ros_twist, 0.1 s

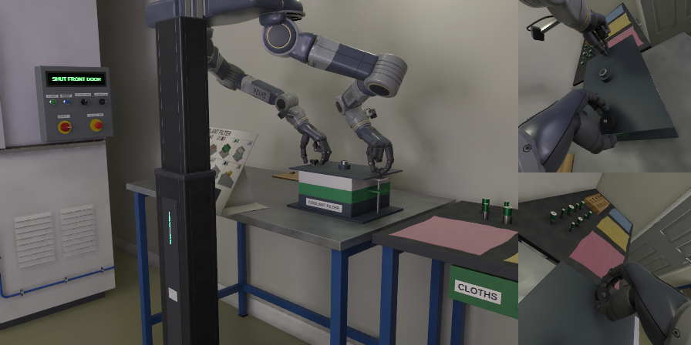R 403 -323 1016, 0 0 -100, 2 -100 0, 23, tips 16 27 124, 23 66 125, 6 65 125, -10 43 56, -22 42 51. L 399 -52 1016, 0 0 -100, -36 93 0, 46, tips 15 -16 124, 24 -77 125, 6 -77 125, -10 -40 66, -22 -39 59. Base. Camera -881 -1180 1270, 66 73 -17, 74 -67 -1

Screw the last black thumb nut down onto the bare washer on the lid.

right_twist: {linear: {x: 0.000, y: 0.000, z: 0.000}, angular: {x: 0.00, y: 0.00, z: 0.00}}
right_gripper: {position: 0.022}
right_thumb: {thumb_x: -0.010, thumb_y: -0.066, thumb_z: 0.015}
right_index: {index_x: 0.001, index_y: 0.031, index_z: 0.005}
right_middle: {middle_x: 0.002, middle_y: 0.036, middle_z: 0.011}
right_ring: {ring_x: 0.000, ring_y: 0.000, ring_z: 0.000}
right_little: {little_x: 0.000, little_y: 0.000, little_z: 0.000}
left_twist: {linear: {x: 0.000, y: 0.000, z: 0.000}, angular: {x: 0.00, y: 0.00, z: 0.00}}
left_gripper: {position: 0.046}
left_thumb: {thumb_x: 0.000, thumb_y: 0.000, thumb_z: 0.000}
left_index: {index_x: 0.000, index_y: 0.000, index_z: 0.000}
left_middle: {middle_x: 0.000, middle_y: 0.000, middle_z: 0.000}
left_ring: {ring_x: 0.000, ring_y: 0.000, ring_z: 0.000}
left_little: {little_x: 0.000, little_y: 0.000, little_z: 0.000}
cmd_vel: {linear: {x: 0.000, y: 0.000}, angular: {z: 0.00}}
